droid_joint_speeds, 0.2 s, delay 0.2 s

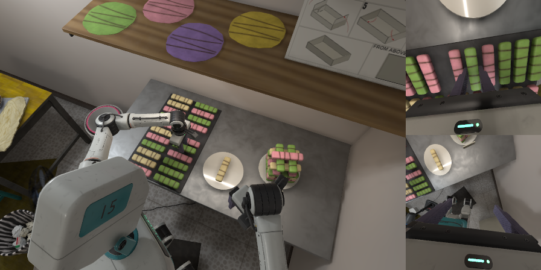R joints 140 36 -100 90 -49 109 -122, 384 -179 412, 0 0 -100, 0 -100 0, 128. L joints 62 58 -65 99 76 -93 -24, 461 329 37, 0 0 -100, -88 -48 0, 32. Torso joints 339. Base. Camera 212 -228 1175, 28 42 -86, 80 -60 -3

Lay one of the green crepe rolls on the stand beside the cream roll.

[0.00, 0.00, 0.00, 0.00, 0.00, 0.00, 0.00, 0.00, 0.18, -0.56, 0.04, -0.21, -0.08, -0.28, 1.24, 0.75, 0.000, 0.000, 0.000, 0.00]
